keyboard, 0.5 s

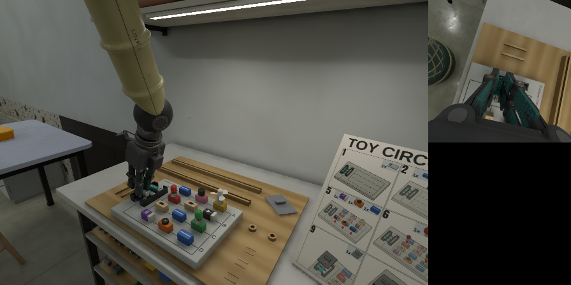R -207 330 544, -31 93 21, 56 0 83, 13. Camera 1213, 0 35 94, 100 -1 0

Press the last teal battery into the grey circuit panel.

> d1 f12 s1 x6
